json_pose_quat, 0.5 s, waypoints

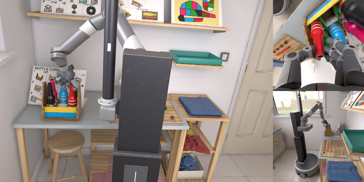R 394 455 239, 44 -13 -89, 50 86 12, 24, tips 0 -21 175, 30 33 178, 0 26 179, -30 33 178. Base. Camera -971 51 814, 92 -2 -38, 1 -100 9
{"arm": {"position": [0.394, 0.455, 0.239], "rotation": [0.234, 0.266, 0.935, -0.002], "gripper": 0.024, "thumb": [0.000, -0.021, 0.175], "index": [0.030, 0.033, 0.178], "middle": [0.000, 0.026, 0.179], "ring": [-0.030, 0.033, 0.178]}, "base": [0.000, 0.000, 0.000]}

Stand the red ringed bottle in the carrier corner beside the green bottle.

{"arm": {"position": [0.391, 0.457, 0.243], "gripper": 0.009, "thumb": [0.000, -0.009, 0.170], "middle": [0.000, 0.008, 0.173]}}
